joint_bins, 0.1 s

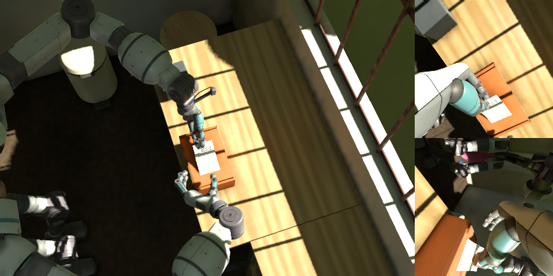R joints 98 48 -90 84 -28 71 6, 706 -103 898, 27 86 -43, -95 30 -1, 79, tips 22 9 154, 30 108 155, 6 108 154. L joints 108 39 -93 95 -87 67 -36, 753 30 893, 1 -82 -57, 2 -57 82, 0, tips 22 -48 153, 30 -63 154, 6 -65 154. Torso joints 444. Base. Camera 618 -683 2644, 9 38 -92, 96 -29 -3

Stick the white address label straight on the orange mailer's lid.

128 128 128 128 128 127 128 169 128 128 128 128 128 128 128 128 128 128 128 128 128 128 128 128 0 128 128 128 128 128 128 128 128 128 128 128 128 128
